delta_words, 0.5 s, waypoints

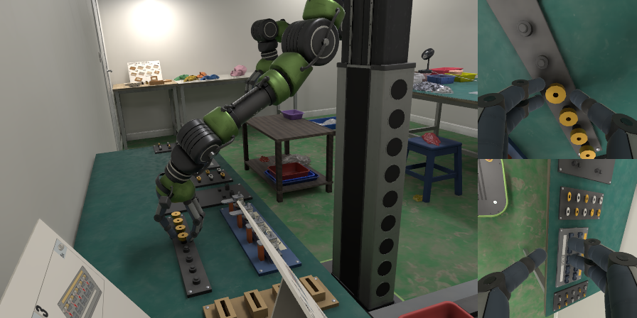R 51 201 1296, -42 88 -22, -78 -48 -40, 26, tips 0 -22 145, 12 21 147, -12 21 147. L -161 424 747, 2 100 0, -98 2 22, 30, tips 0 24 145, 12 -23 147, -12 -23 146. Base. Camera 450, -2 31 95, 100 6 0

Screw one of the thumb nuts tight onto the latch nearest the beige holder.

R right 0 close 1i500500500m500500500 L right 1 away 1 close 9t500496500i500506500m500504500 B500500500
